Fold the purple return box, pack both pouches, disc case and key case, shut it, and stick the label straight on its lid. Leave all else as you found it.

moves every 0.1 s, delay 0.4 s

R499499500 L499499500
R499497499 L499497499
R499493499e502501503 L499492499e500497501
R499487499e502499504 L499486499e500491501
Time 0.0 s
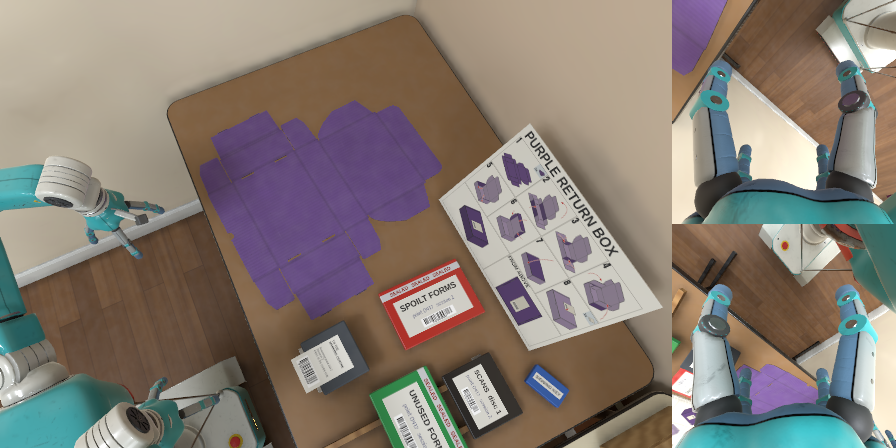C570 R432702233500600500454500589126t500427623i572500623m500572623r428500623e475660177 L390708327500600501546500411126t500573623i573500623m500427623r427500623e324682325

R499482500e500493504 L499482500e499484500
R499478500500500499500e499489503 L499479500e499480499
R499474500e498486502 L499473499501500499500e500478499
R499473499e498485501 L499473499e500478499
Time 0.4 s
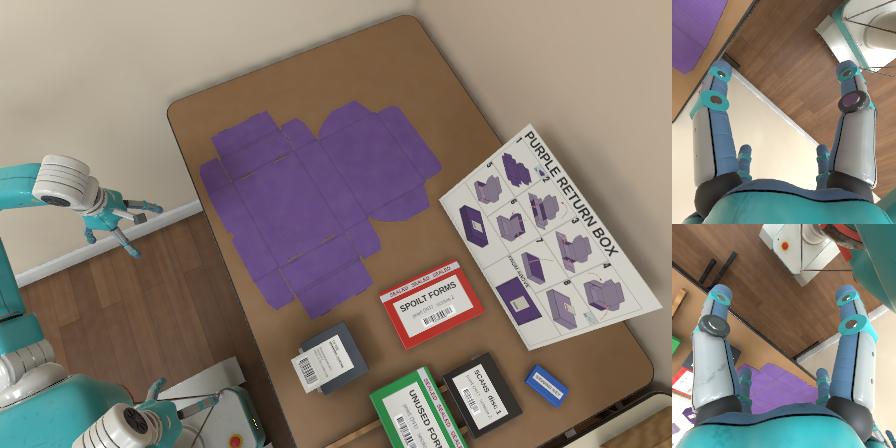C570 R432700233500600500454500589126t500427623i572500623m500572623r428500623e475660177 L390706327500600500546500411126t500573623i573500623m500427623r427500623e324681325

R499475499e498484500 L499475500e500477499
R499477500e498483500 L499477500e499476498
R500479500e499484499 L500478499e499476498
R499479499e499484499 L500478499e499477498
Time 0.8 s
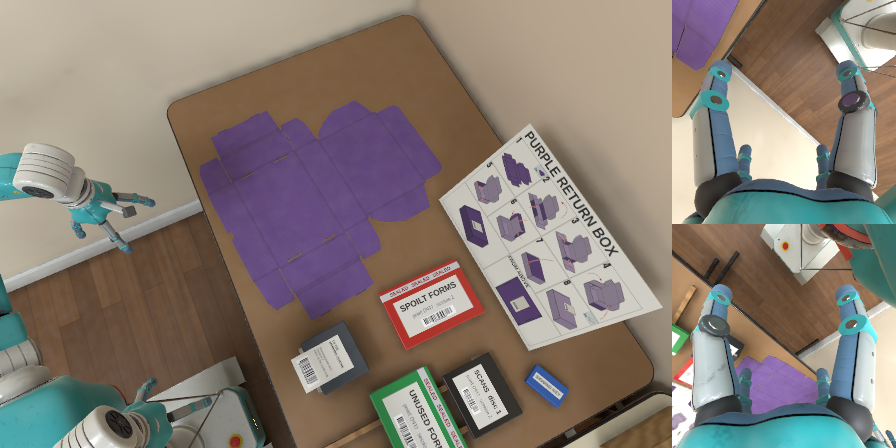C570 R431690233500600500454500589126t500427623i572500623m500572623r428500623e475656179 L390696327501600501546500411126t500573623i573500623m500427623r427500623e324673325

R499480500e499484500 L499480500e499478498
R499479500e499484500 L499480500e499477498
R499478500e499483500 L500478500e499476498
R500478499e499483499 L500478500e500476498
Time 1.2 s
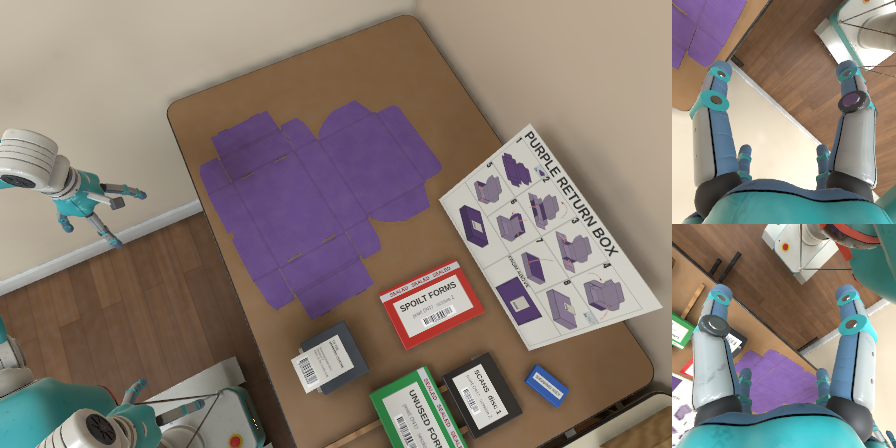C570 R431681232500600500454500589126t500427623i572500623m500572623r428500623e474648179 L390687327501600501546500411126t500573623i573500623m500427623r427500623e324662324

R500478500e499483499 L499478500e499476498
R500478500e499483500 L499478500e499476498
R499477500e499483500 L500477500500500500500e500475498
R499479500e499484500 L500478499e500476498
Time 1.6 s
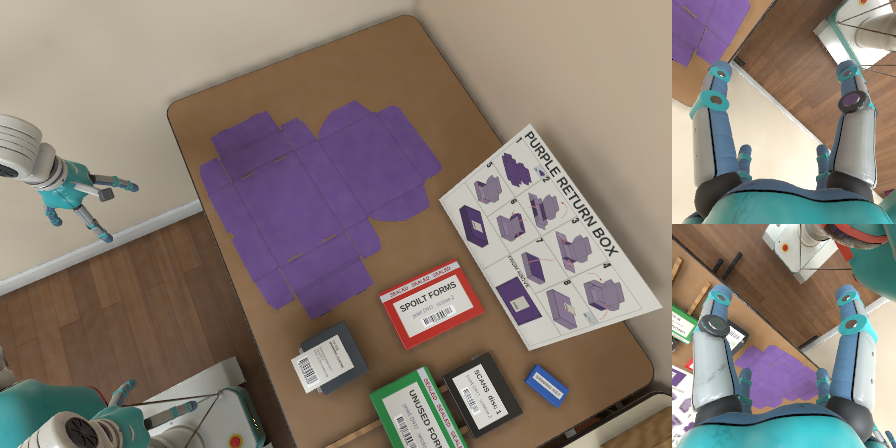C570 R431671232500600500454501589126t500427623i572500623m500572623r428500623e473641179 L390677327501600501546500411126t500573623i573500623m500427623r427500623e323652323

R500481500e500485500 L499480499e499477498
R500479500500500500500e500484500 L499479500e499476498
R500480499e500485501 L499480500e499475498
R500483499e501487501 L500484500e498476498
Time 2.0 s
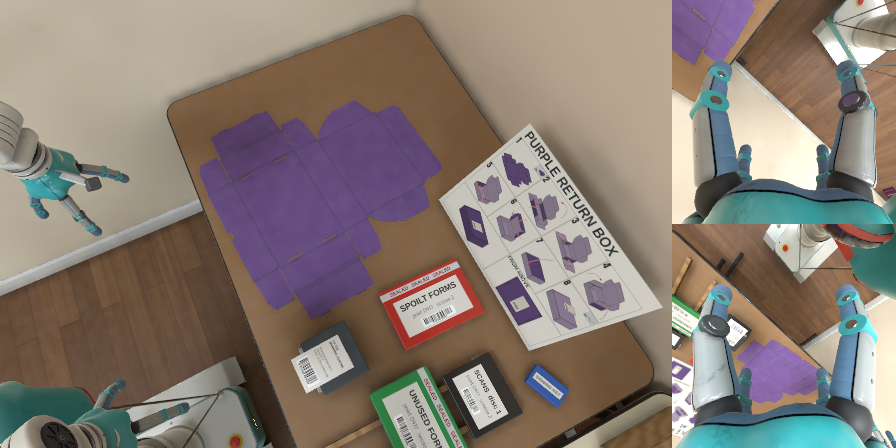C570 R431662233500600500454500589126t500427623i572500623m500572623r428500623e472633179 L390668327501600501546500411126t500573623i573500623m500427623r427500623e323641322

R499489500e501493501 L500489500500500500500e499483498
R499495500e500500502
hold
hold
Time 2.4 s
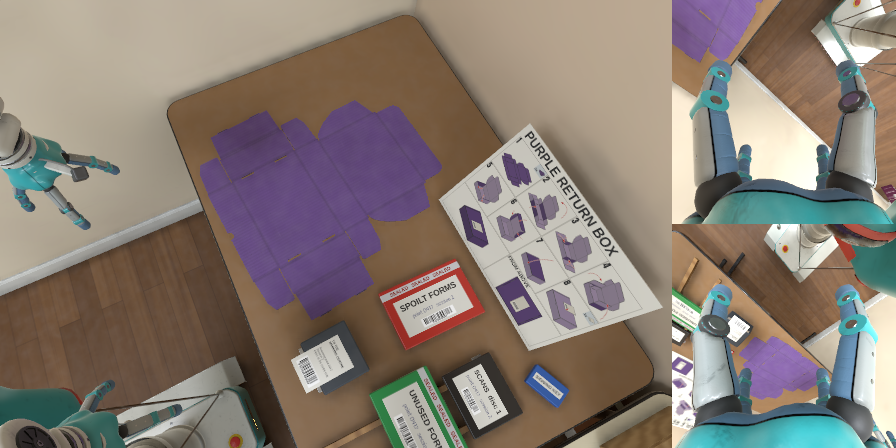C570 R432654232500600500454500589126t500427623i572500623m500572623r428500623e472626179 L390660327501600501546500411126t500573623i573500623m500427623r427500623e322631321

hold
hold
hold
B501500504
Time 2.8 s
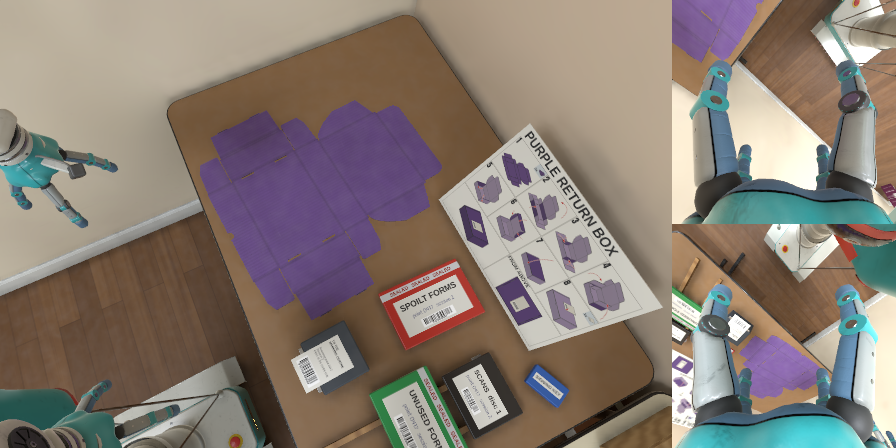C570 R432652233500600500454500589126t500427623i572500623m500572623r428500623e472625180 L390658327500600501546500411126t500573623i573500623m500427623r427500623e322626321

B504500514
B508500528
B511501539
R499499501 L499499500 B514502549
L499499500500499500500 B517504556
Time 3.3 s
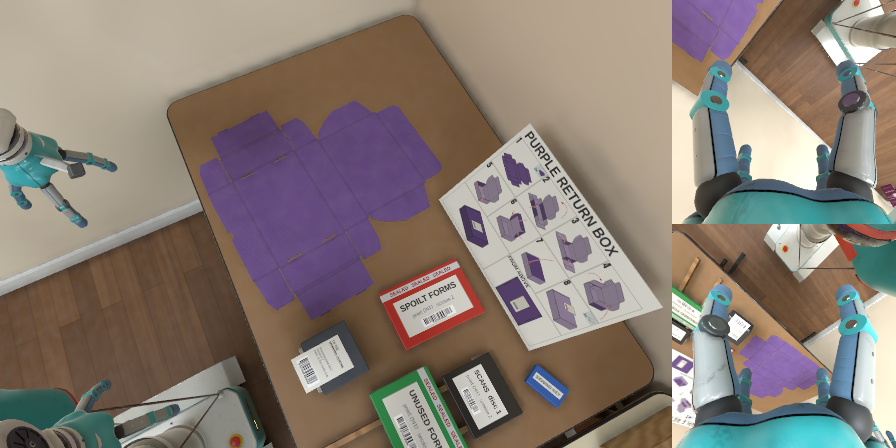C570 R432652233500600500454500589126t500427623i572500623m500572623r428500623e472624180 L390658327500600501546500411126t500573623i573500623m500427623r427500623e322626321

L499498500 B520505560
B521507560
B523509558
B523511557
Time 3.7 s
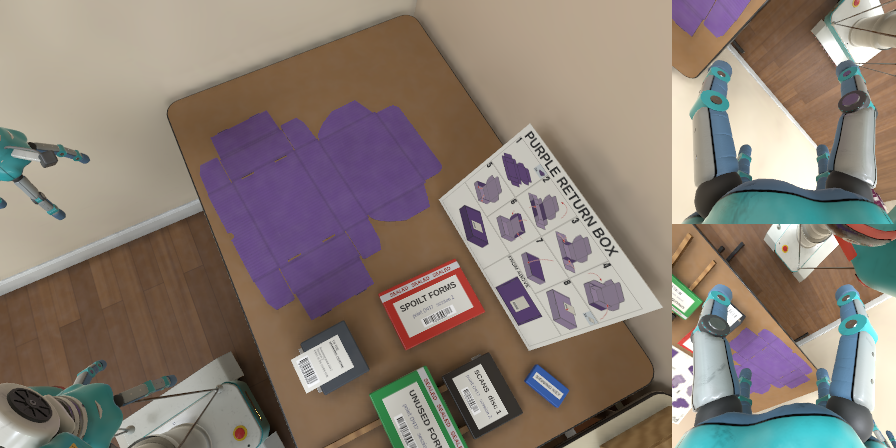C570 R430652242500600500442500581126t500427623i572500623m500572623r428500623e477624193 L376658330500600501558501419126t500573623i573500623m500427623r427500623e311627316

B523513556
R499498500 B523515553
B523517549
B522518545
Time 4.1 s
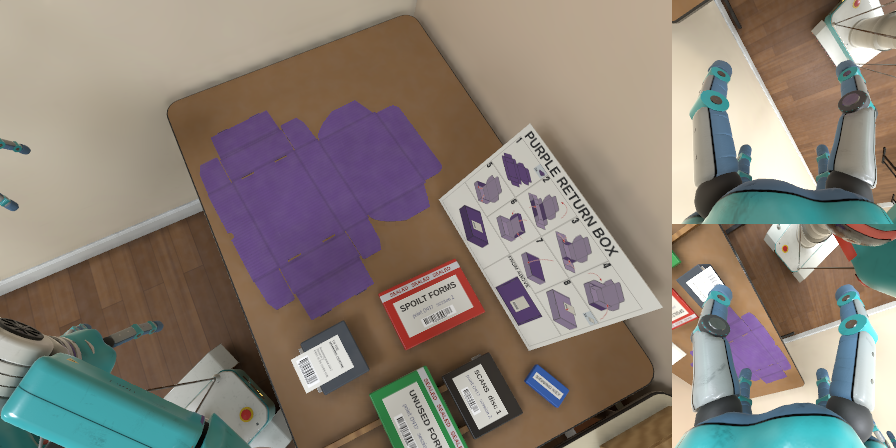C570 R426652258500600500425500566126t500427623i572500623m500572623r428500623e482624220 L352658330500600501576500435126t500573623i573500623m500427623r427500623e293627301

L500499500 B520520537
R500499499 B517521527
B514523517
L500499500 B511524506
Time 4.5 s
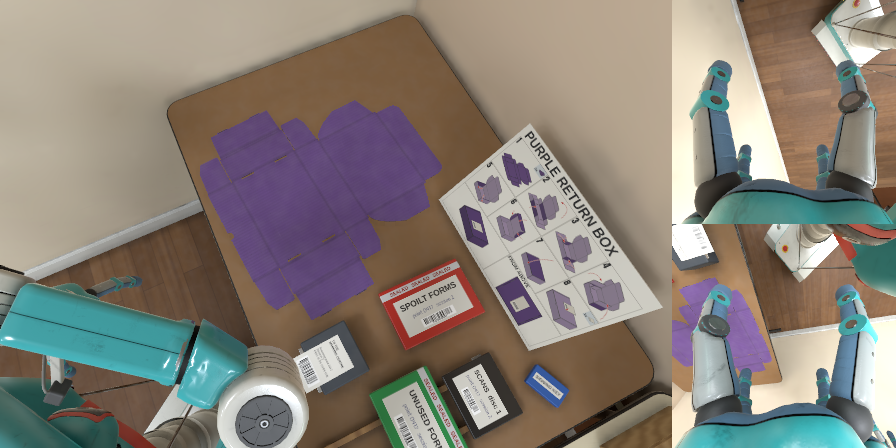C570 R418652271500600500412500548126t500427623i572500623m500572623r428500623e482624247 L331658326500600501588500453126t500573623i573500623m500427623r427500623e279627285

L500499500 B507525494
B506525485
L500498498500501500500 B512525484
B523524479
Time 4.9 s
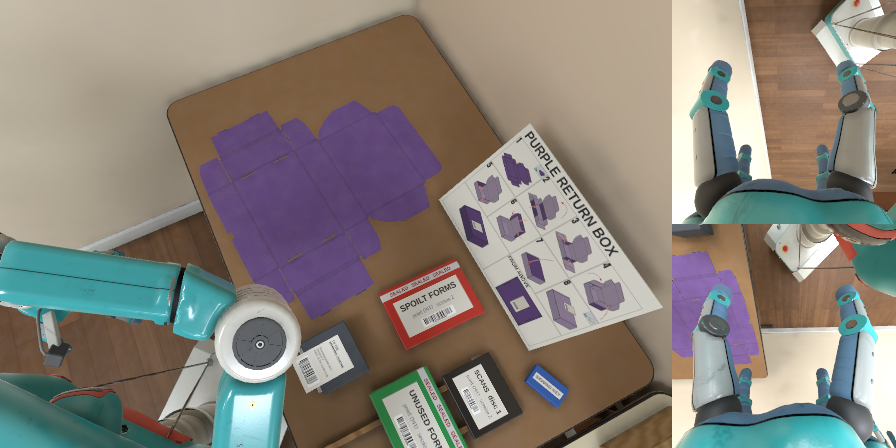C570 R413652279500600500407500536126t500427623i572500623m500572623r428500623e479624265 L319658322500600501594500465126t500573623i573500623m500427623r427500623e273627272

R501500503 B534523469
R503500505499500501500 L503500505 B544522460
B553520452
B559518448
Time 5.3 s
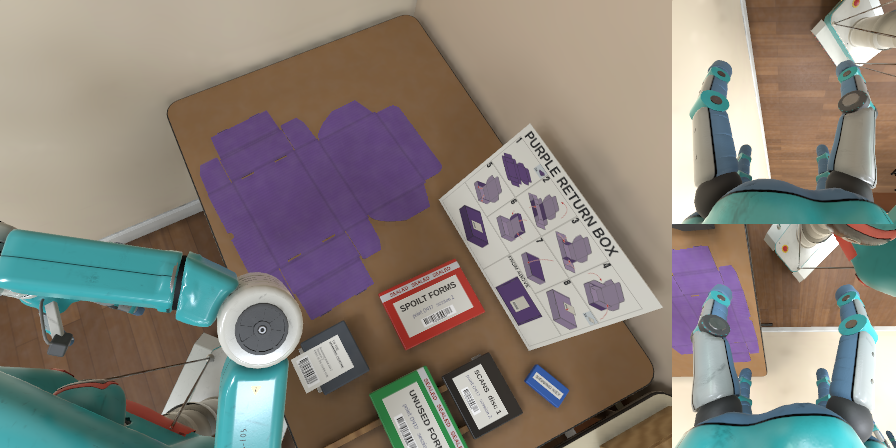C570 R414652282501600500406500535126t500427623i572500623m500572623r428500623e479624270 L320658325500600501594500465126t500573623i573500623m500427623r427500623e273626274

B562516447
R501500500 B563513446
L501499500 B560512447
B556510450
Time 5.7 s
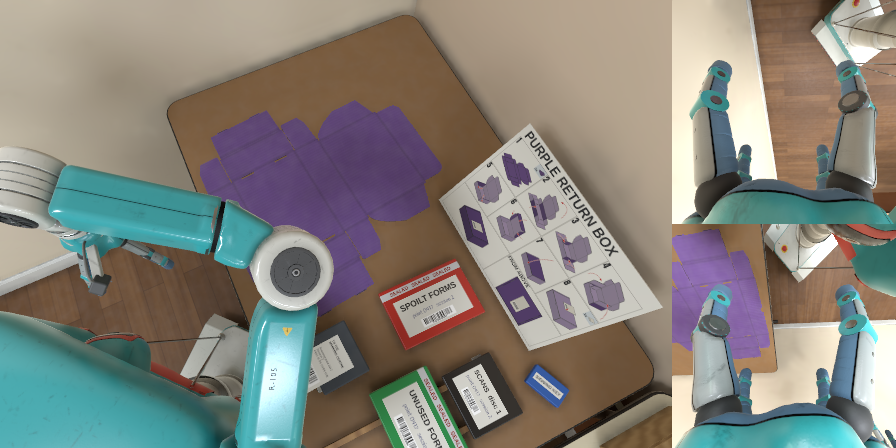C570 R423652299500600500407500538126t500427623i572500623m500572623r428500623e488624285 L330658344500600501593500462126t500573623i573500623m500427623r427500623e282626295

B549508454
B539507457
B528506461
B515505467
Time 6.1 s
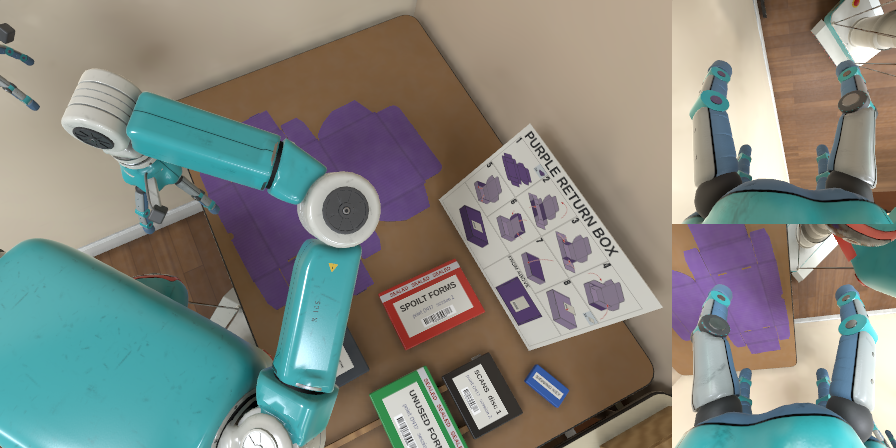C570 R438652323500600499410500544126t500427623i572500623m500572623r428500623e502625303 L349658375500600500589500455126t500573623i573500623m500427623r427500623e297626328

hold
hold
L498499498
R499499500
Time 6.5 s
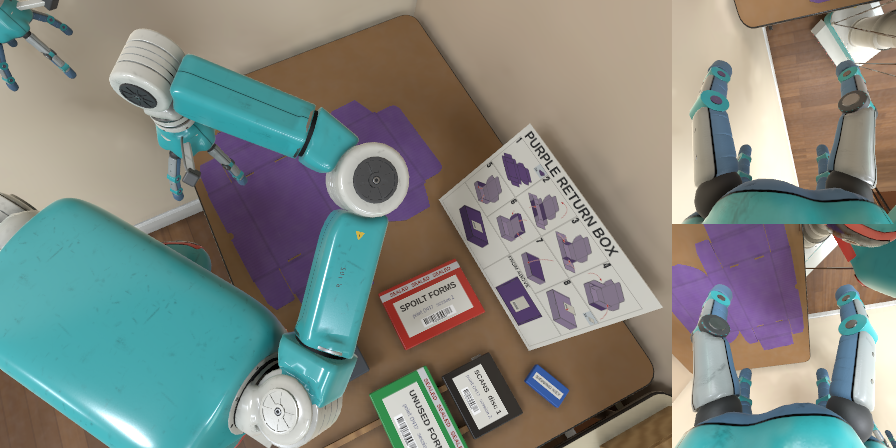C570 R450652336500600499414500550126t500427623i572500623m500572623r428500623e511625313 L364658394500600500586500449126t500573623i573500623m500427623r427500623e308626350

hold
hold
L499498499
hold
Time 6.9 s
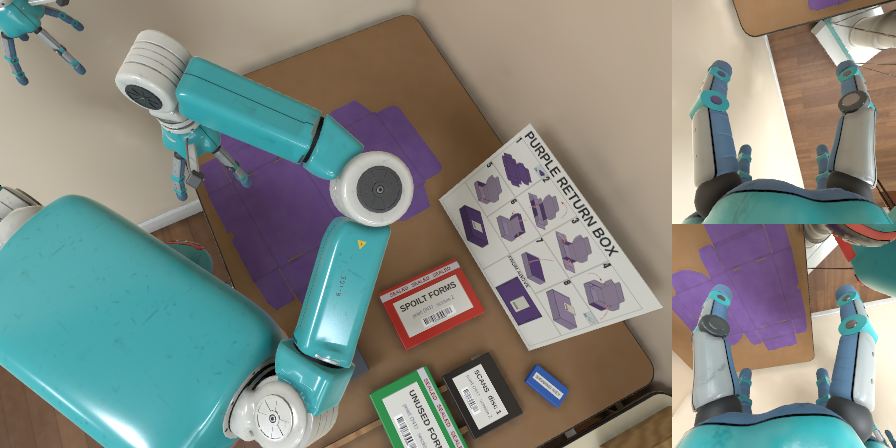C570 R451652336500600500415500553126t500427623i572500623m500572623r428500623e513625311 L367658396500600501585500447126t500573623i573500623m500427623r427500623e311626355

hold
B500500500
hold
R499500500500500501500
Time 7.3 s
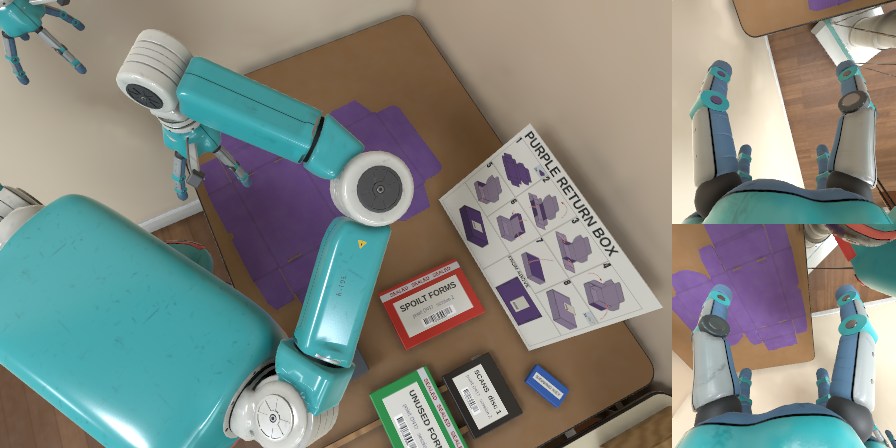C570 R451652336500600499415500553126t500427623i572500623m500572623r428500623e513625311 L368658396500600501585500447126t500573623i573500623m500427623r427500623e312626356

R499501503501500502500
R499503506502500504500
R498504507502500505500e507504499
R497505509502500506500e508503498
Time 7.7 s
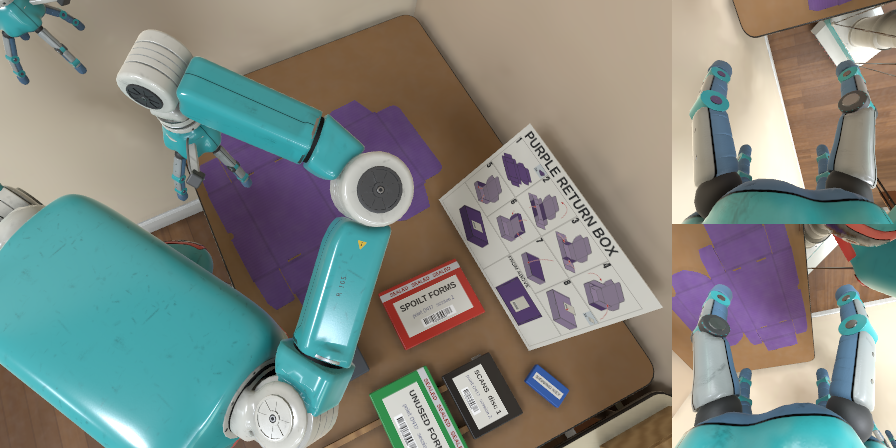C570 R451652336499600500415500553126t500427623i572500623m500572623r428500623e513625311 L368658396500600501585500447126t500573623i573500623m500427623r427500623e312626356

R497506512503499508500e509505498 L499499499
R498508514504499509500e511508498
R499508516506500510500e512512499
R498509518507500511500e513511498
